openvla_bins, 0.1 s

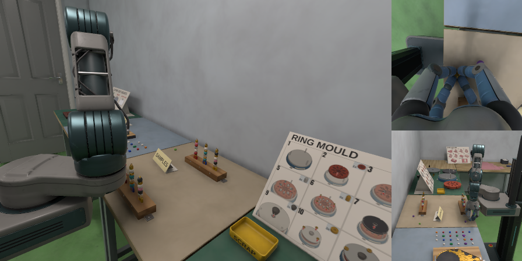R -380 169 770, -7 95 31, 100 6 3, 11, tips 0 -14 158, 16 0 158, 0 16 157, -14 0 158. Base. Camera 442, 7 -95 -31

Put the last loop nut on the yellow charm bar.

128 128 128 128 128 128 0 128 126 128 130 128 128 128 129 128 125 128 127 128 128 128
